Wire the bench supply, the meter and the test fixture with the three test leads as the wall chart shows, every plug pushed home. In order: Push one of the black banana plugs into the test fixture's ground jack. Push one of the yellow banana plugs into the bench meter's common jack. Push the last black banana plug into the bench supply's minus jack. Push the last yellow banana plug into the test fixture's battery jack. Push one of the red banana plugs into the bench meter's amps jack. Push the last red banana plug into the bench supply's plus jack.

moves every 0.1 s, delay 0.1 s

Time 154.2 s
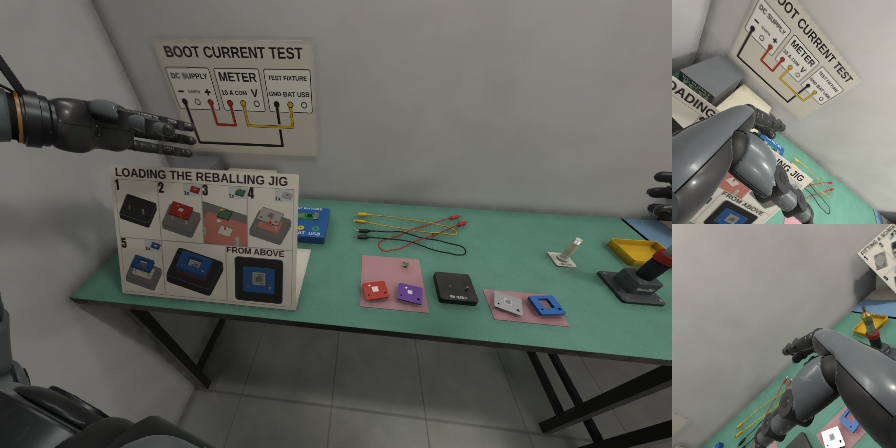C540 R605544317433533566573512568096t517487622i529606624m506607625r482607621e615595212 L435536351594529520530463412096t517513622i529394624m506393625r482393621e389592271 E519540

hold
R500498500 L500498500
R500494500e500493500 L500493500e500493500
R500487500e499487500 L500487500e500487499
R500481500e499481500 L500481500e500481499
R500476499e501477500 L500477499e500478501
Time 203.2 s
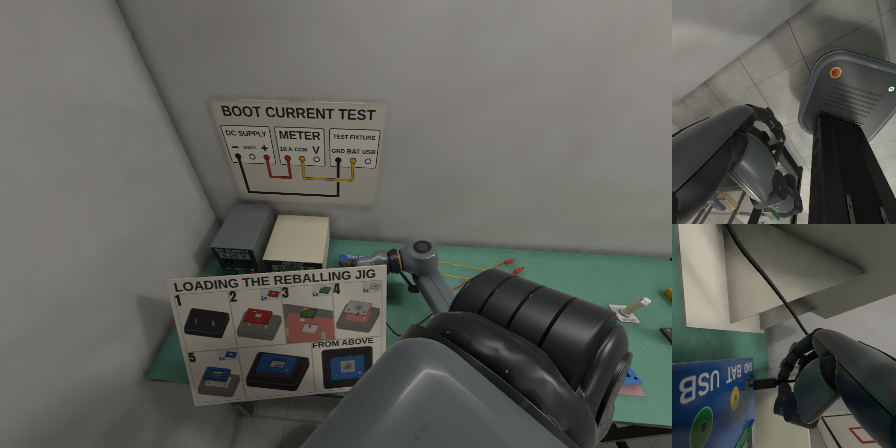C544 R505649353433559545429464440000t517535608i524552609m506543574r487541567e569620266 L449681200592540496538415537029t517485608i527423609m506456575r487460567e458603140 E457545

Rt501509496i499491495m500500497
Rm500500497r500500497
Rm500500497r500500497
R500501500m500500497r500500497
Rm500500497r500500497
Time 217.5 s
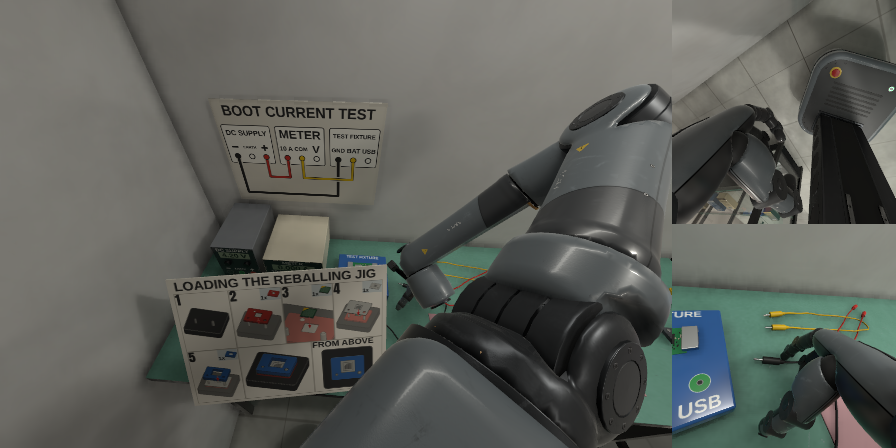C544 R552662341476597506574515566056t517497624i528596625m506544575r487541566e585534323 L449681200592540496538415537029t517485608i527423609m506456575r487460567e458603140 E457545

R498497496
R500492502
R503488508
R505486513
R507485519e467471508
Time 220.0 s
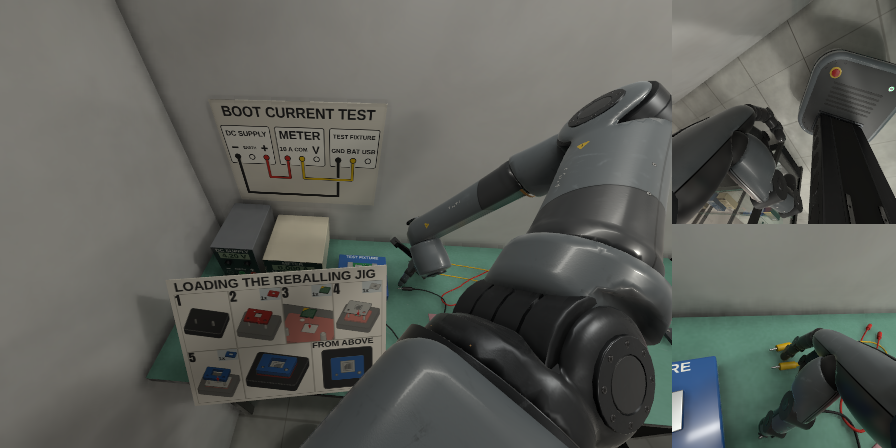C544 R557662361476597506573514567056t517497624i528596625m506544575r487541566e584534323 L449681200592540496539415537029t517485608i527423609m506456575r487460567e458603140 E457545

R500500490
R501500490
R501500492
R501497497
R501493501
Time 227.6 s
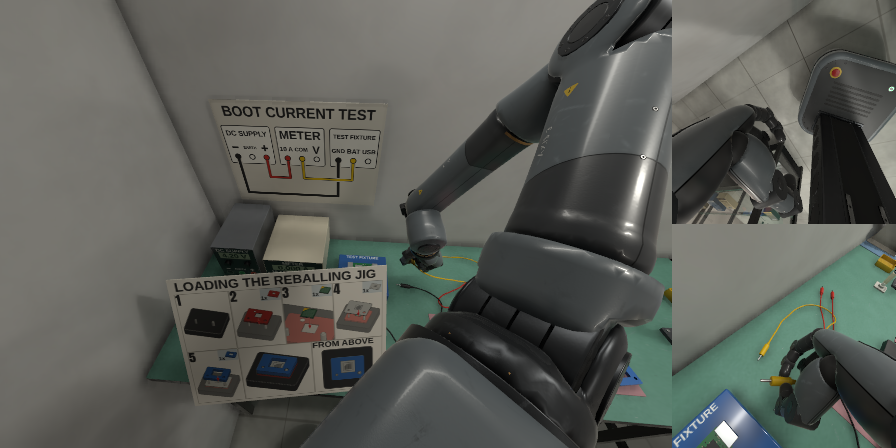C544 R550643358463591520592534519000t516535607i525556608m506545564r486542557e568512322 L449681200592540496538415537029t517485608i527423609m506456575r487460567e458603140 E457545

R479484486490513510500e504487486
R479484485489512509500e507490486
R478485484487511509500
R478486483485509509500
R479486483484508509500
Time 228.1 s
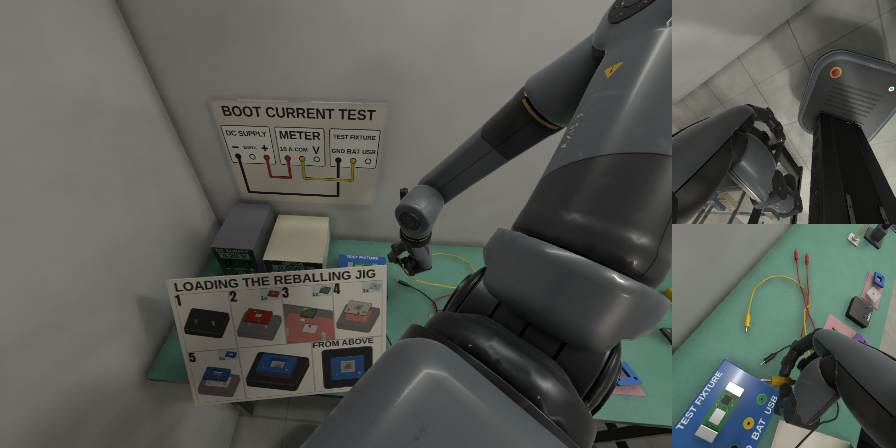C544 R538634350452587512586549489000t516535607i525556608m506545564r486542557e570505315 L449681200592540496538415537029t517485608i527423609m506456575r487460567e458603140 E457545

R481487483483506509500
R482488484483504509500
R481488487483503509500
R477489490483504509500
R469490494484504510500
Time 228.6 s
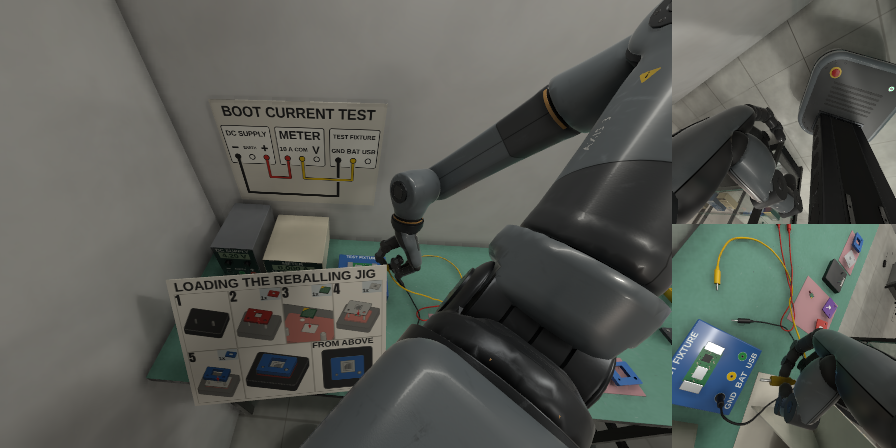C544 R527627341439579492575555464000t516535607i525556608m506545564r486542557e576507312 L449681200592540496538415537029t517485608i527423609m506456575r487460567e458603140 E457545

R460493497485505511500
R453500498487506509500
R448506497489507507500
R447511495491507505500
R448515495493507501500
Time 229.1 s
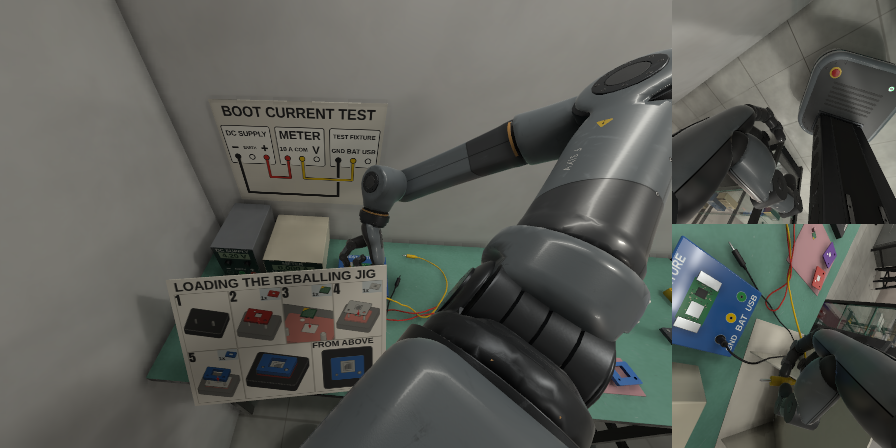C544 R502625338426564481561554442000t516535607i525556608m506545564r486542557e582526322 L449681200592540496539415537029t517485608i527423609m506456575r487460567e458603140 E457545

R450519496495506495500
R453521497497504489500e472566526
R461521499500502485500
R471519502503500482500
R480517503506499481500
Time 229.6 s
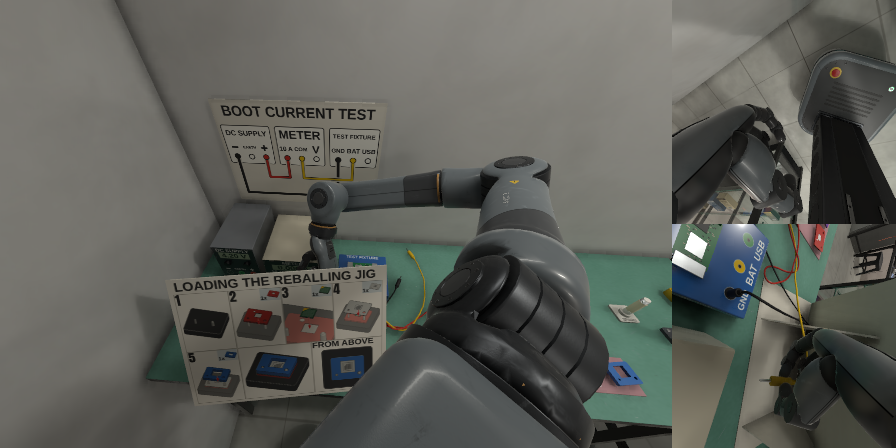C544 R479636337436575482564539434000t516535607i525556608m506545564r486542557e573563335 L449681200592540496539415537029t517485608i527423609m506456575r487460567e458603140 E457545

R485515504507498482500
R488513505508498483500
R489513505509498483500
R490512504509498483500
R491512504510498483500
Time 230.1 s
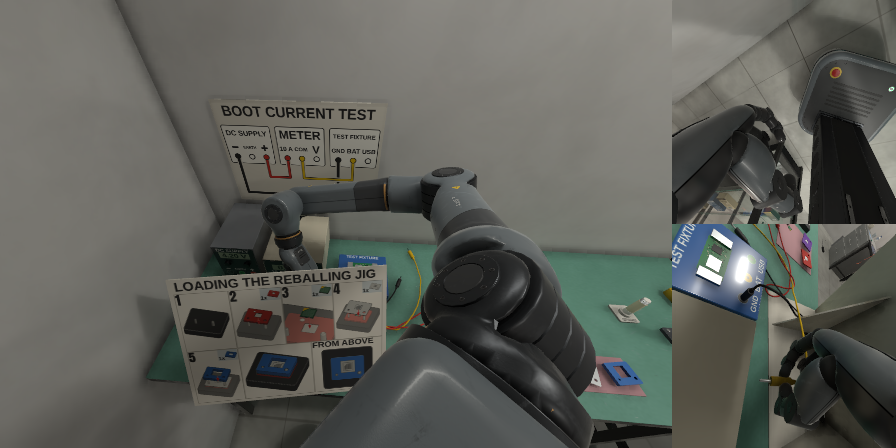C544 R472645339465593492578524442000t516535607i525556608m506545564r486542557e551572343 L449681200592540496539416537029t517485608i527423609m506456575r487460567e458603140 E457545

R493512504511497484500
R495512504511497484500
R496512503511497485500
R497512503512497485500
R499512503512496486500
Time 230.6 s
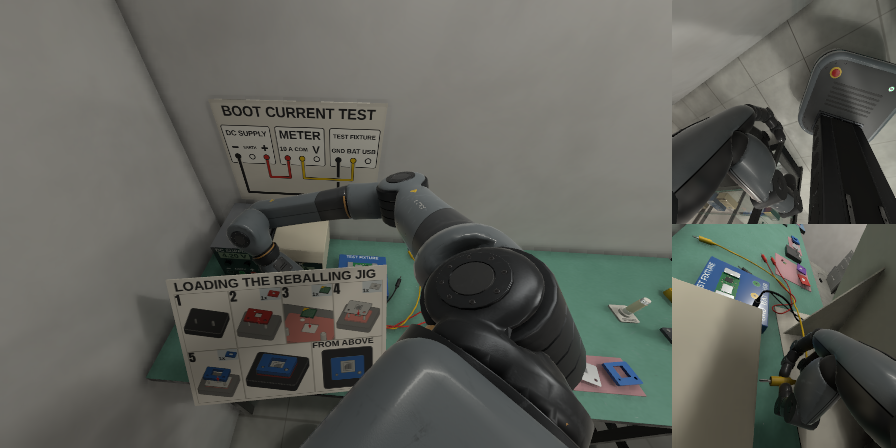C544 R470652342494599510586510450000t516535607i525556608m506545564r486542557e531575344 L449681200592540496539415537029t517485608i527423609m506456575r487460567e458603140 E457545

R500512503512495486500e467496497
R500512503513495486500e464491496
R500511504514495487500e466493494
R501510504513494488500e470498492
R501508504512494489500e471500490
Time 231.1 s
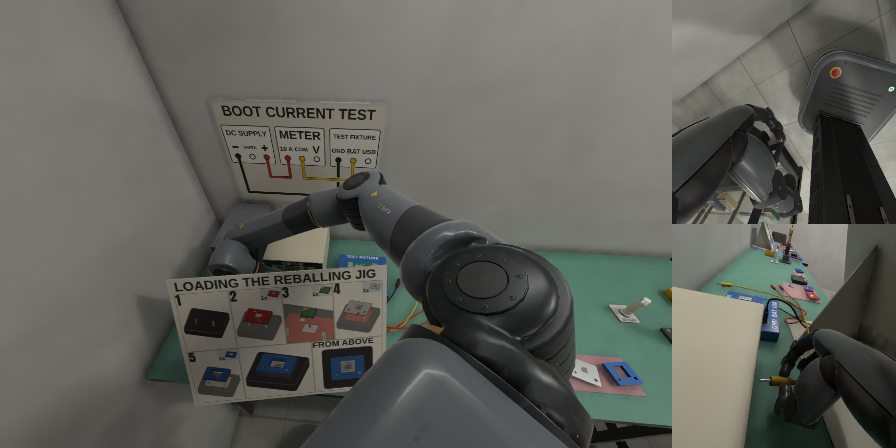C544 R471659345518592535591498459000t517535607i525556608m506545564r486542557e513574341 L449681200592540496538415537029t517485608i527423609m506456575r487460567e458602140 E457545

R500505504511495491500e474497490
R500503503510496493500e480495492
R500501502506497496500
hold
hold
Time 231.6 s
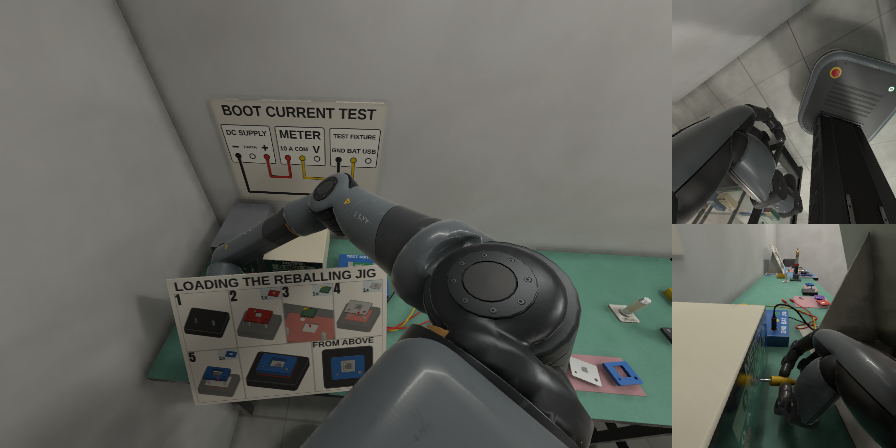C544 R471660347526582551594492466000t517535607i525556608m506545564r486542557e501573337 L449681200592540496538415537029t517485608i527423609m506456575r487460567e459603140 E457545

hold
hold
R499501499
R499502498499500501500
R498503497498500502500
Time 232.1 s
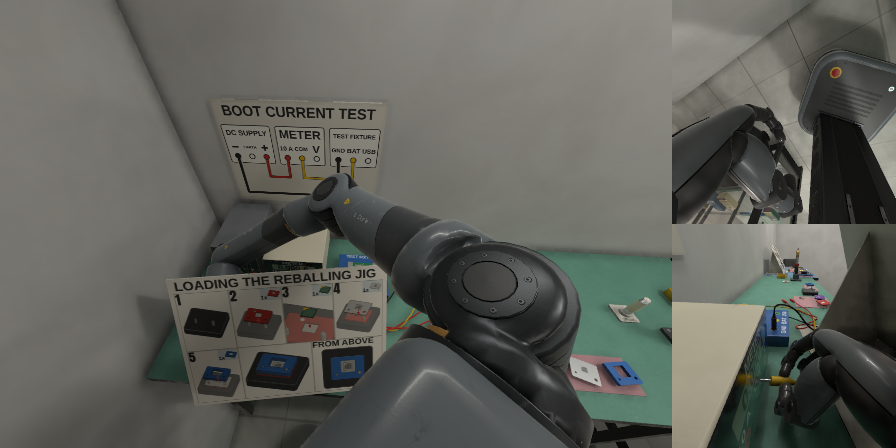C544 R471661347525582551594492466000t516535607i525556608m506545564r486542557e501573337 L449681200592540496538415537029t517485608i527423609m506456575r487460567e458603140 E457545

R498503498498499502500
R497503499498499502500
R498503500498500502500
hold
R500500500
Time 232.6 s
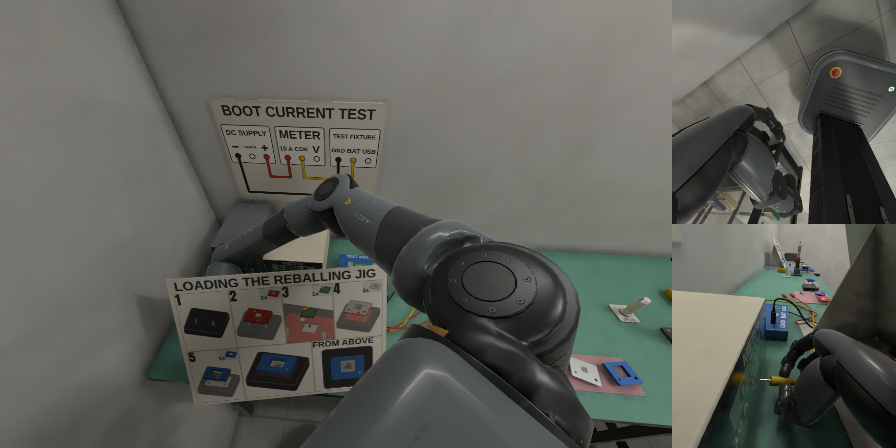C544 R470662346522585548594495466000t516535607i525556608m506545564r486542557e502573337 L449681200592540496538415537029t517485608i527423609m506456575r487460567e458603140 E457545

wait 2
R500500500
R500500500500499500500
R500500501500498499500
R500499503
R500499503500499499500
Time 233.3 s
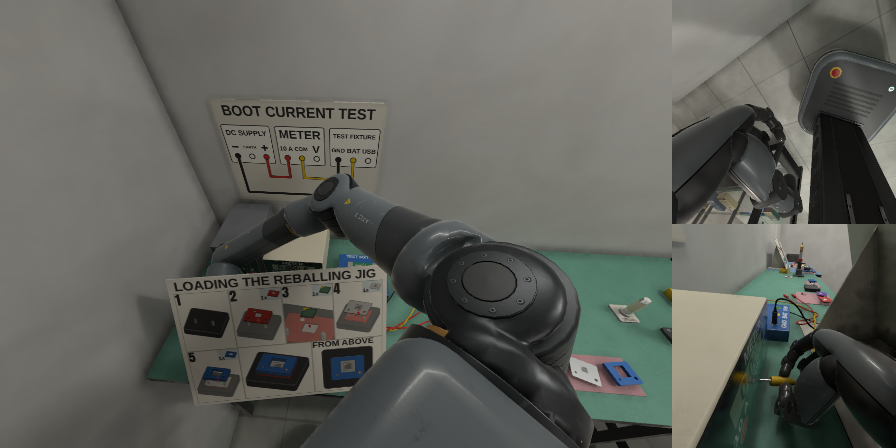C544 R470662346522585548595494468000t516535607i525556609m506545564r486542557e502573337 L449681200592540496538415537029t517485608i527423609m506456575r487460567e458603140 E457545

hold
R499499501t503504499i500495497m500500499
R499498501t502502499i500497498m500500501
R498497501r500500501
R498497501501501500500m500500502r500500502
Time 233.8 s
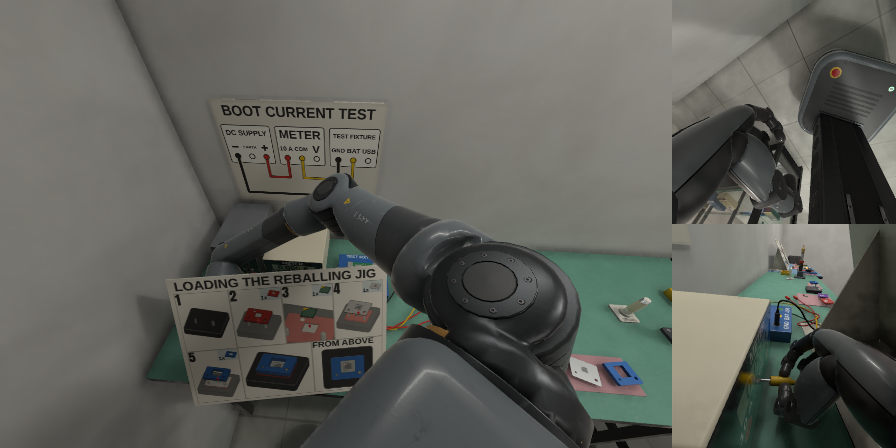C544 R470662347522585548595493469000t517535607i525556609m506545564r486542557e501573337 L449681200592540496538415537029t517485608i527423609m506456575r487460567e458603140 E457545

R497496501502503501500
R497496501502506501500t502504499i500496498
R497496502502507501500
R498497502502506501500i500495497m500500499r500500499
R499498502502504500500i500496498
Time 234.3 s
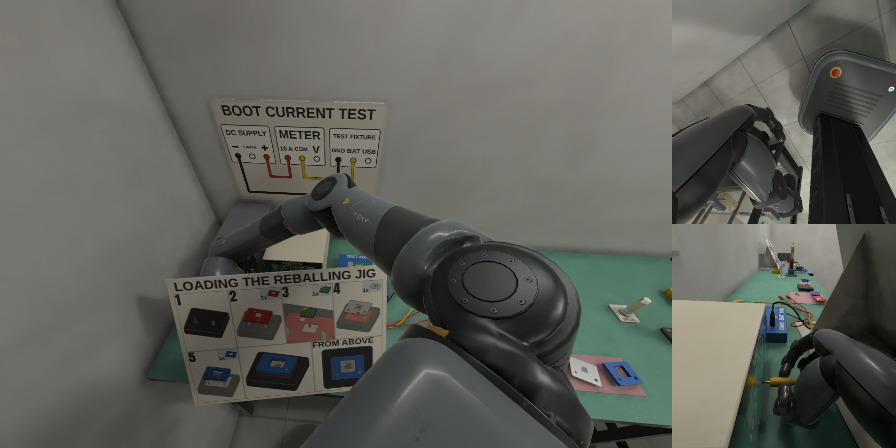C544 R468660348525584549592495461000t517534608i525557609m506545565r487542559e500573336 L449681200592540496538415537029t517485608i527423609m506456575r487460567e458603140 E457545

R500499501501501500500t501505498
Rt501506497i500495497r500500499
Rt501504498i500497498
Rm500500501r500500501
R500500502i500497499
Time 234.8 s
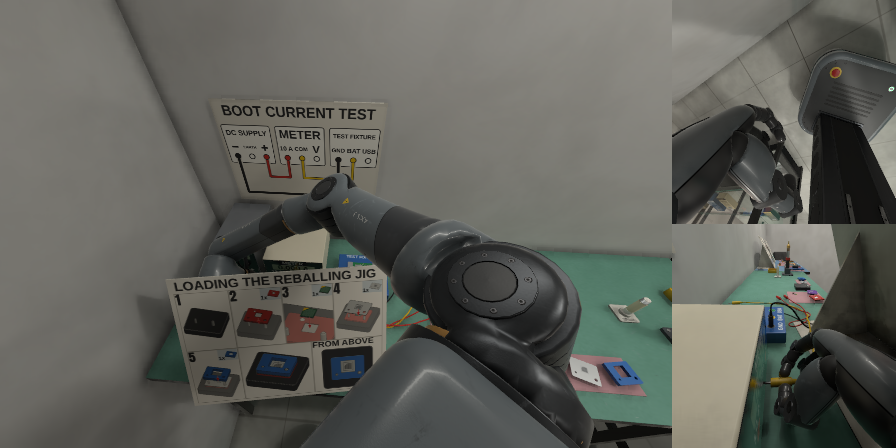C544 R468659348526583549591496459000t517534608i525557609m506545565r486542557e500573336 L449681200592540496538415537029t517485608i527423609m506456575r487460567e458603140 E457545

R500500503
R501500505m500499501
R501500505t501504499i499495498
R501500505t502505498i500495497m500500499r500500499
Rt502506498i500494497m500501498
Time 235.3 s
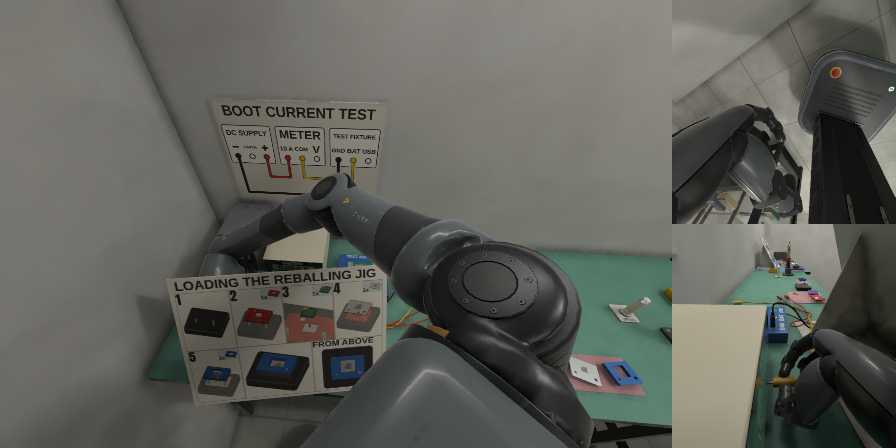C544 R468659349526583549591496459000t516535607i525557609m506544566r487543559e500573337 L449681200592540496538415537029t517485608i527423609m506456575r487460567e458603140 E457545

Rt502507497i499493496r500500498
hold
Rm500500499
hold
hold
R501501501t502504498i500497498m500499503r500499502
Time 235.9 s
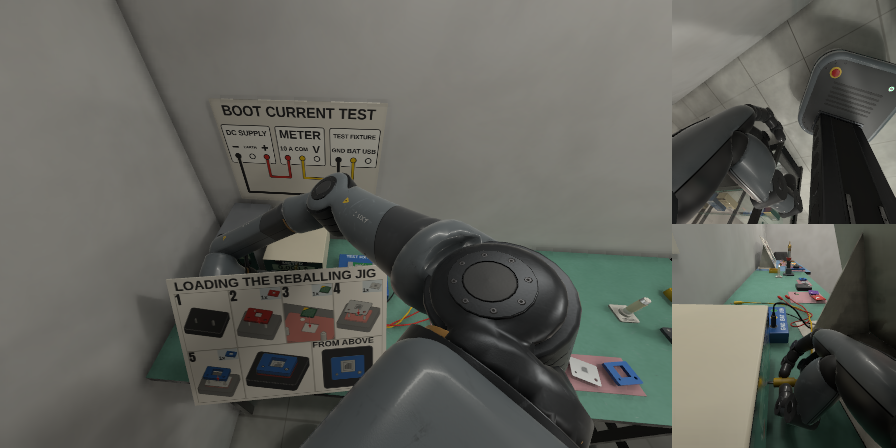C544 R468659350526583549591496459000t516535607i525556609m506545564r486543557e500573337 L449681200592540496538415537029t517485608i527423609m506456575r487460567e458603140 E457545

R501501499t501498500i500504499m500498507r500499505
R501502495t502494500i501507500m500500508r500497507
R501502490t501494500i501508500m500500506r500498508
R501503486m500500505
R502503485i500502500m500500503r500500502
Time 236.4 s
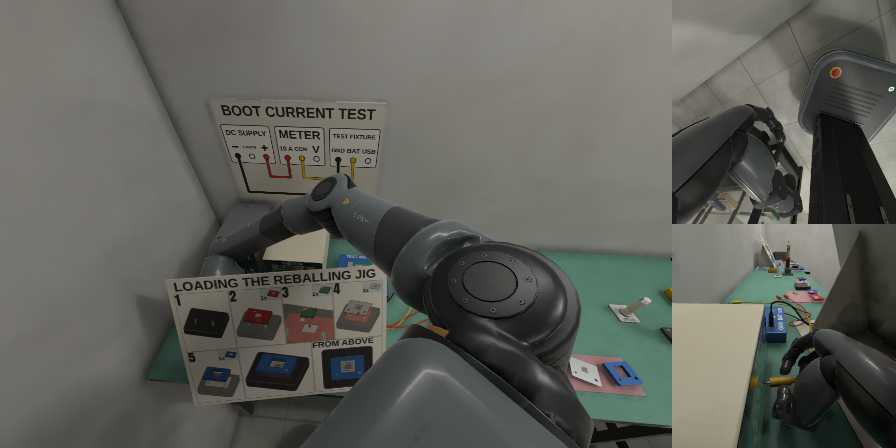C544 R468660347526583549591496459007t517530607i525563609m506544572r487540565e500573336 L449681200592540496538415537029t517485608i527423609m506456575r487460567e458602140 E457545

R501502491
R501501497i500499500
hold
hold
Rt500502500i500498500
Rt500505500i500495500
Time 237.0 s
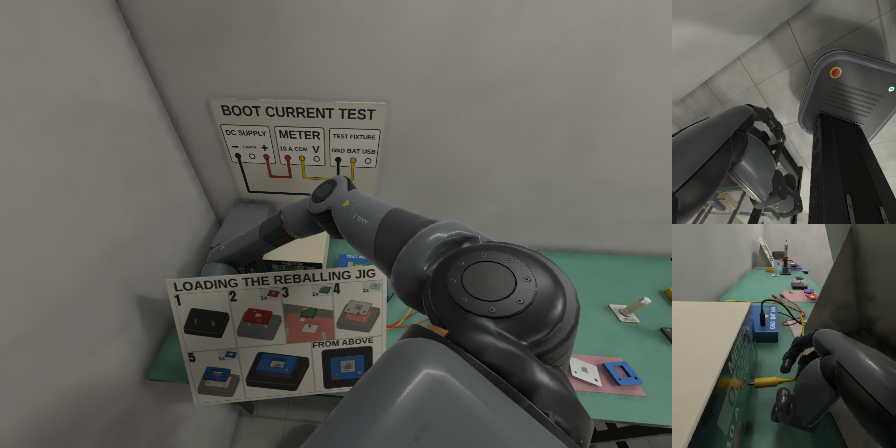C544 R469661343526583549591496459009t517528607i525564609m506544575r487540567e500574336 L449681200592540496538415537029t517485608i527423609m506456575r487460567e458602140 E457545

hold
Ri500495500
Rt500502500i500495500
Rt500502500i500495500
Rt500503500i500495500
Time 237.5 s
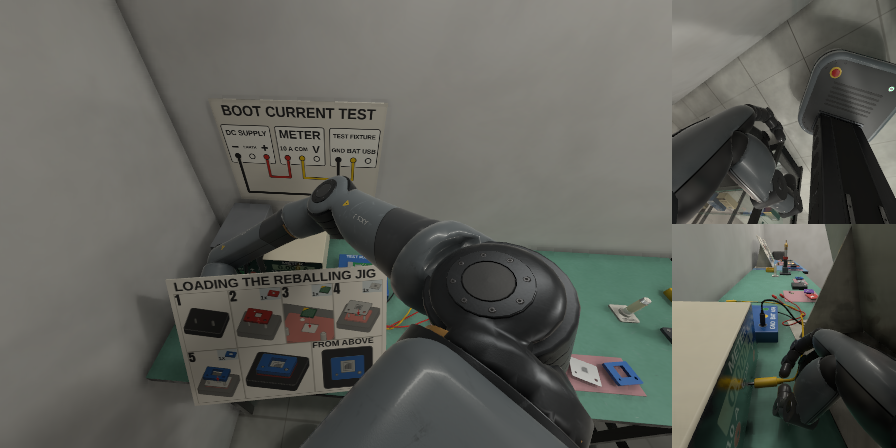C544 R469661343526583549591496459000t517534607i525556609m506544575r487540567e501574336 L449681200592540496538415537029t517485608i527423609m506456575r487460567e458603140 E457545

Rt500504500i500495500
Rt500504500i500498500
Rt501502499i500497498
Rt501506497i499493496m500500497r500500497
Rt501510495i499490494
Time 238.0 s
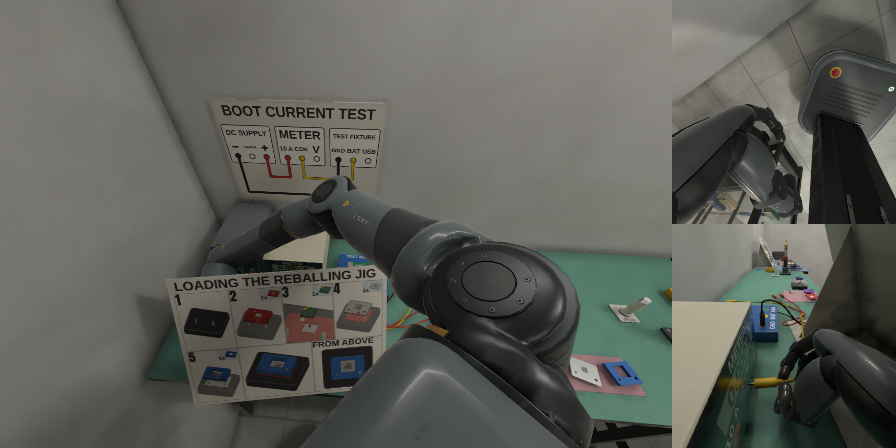C544 R469661343526583549591496459000t517536608i524553609m506544575r487540567e501574336 L449681200592540496538415537029t517485608i527423609m506456575r487460567e458603140 E457545

Rm500500497r500500497
Rt502509496m500500497r500500497
Rm500500497r500500497
Rm500500497r500500497
R500500501m500500497r500500497
R500500503
